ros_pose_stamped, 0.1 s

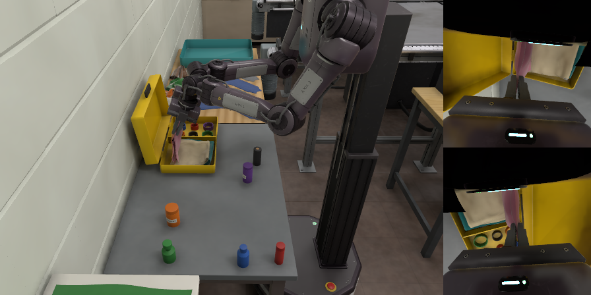R 574 -108 171, 39 -1 -92, 92 -1 39, 3. L 576 -6 171, 39 0 -92, -92 1 -39, 4. Base. Camera 373 1113 905, 2 -81 -59, -100 -2 -2
right_pose: {position: {x: 0.5741, y: -0.1085, z: 0.1714}, orientation: {x: 0.698, y: 0.688, z: 0.138, w: 0.141}}
right_gripper: {position: 0.0033}
left_pose: {position: {x: 0.5759, y: -0.0065, z: 0.1713}, orientation: {x: -0.689, y: 0.697, z: -0.139, w: 0.140}}
left_gripper: {position: 0.0041}
base: {forward: 0.0000, left: 0.0000, turn_left: 0.000}

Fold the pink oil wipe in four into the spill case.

right_pose: {position: {x: 0.5602, y: -0.1080, z: 0.1656}, orientation: {x: 0.699, y: 0.691, z: 0.127, w: 0.133}}
right_gripper: {position: 0.0015}
left_pose: {position: {x: 0.5630, y: -0.0056, z: 0.1656}, orientation: {x: -0.691, y: 0.699, z: -0.131, w: 0.128}}
left_gripper: {position: 0.0019}
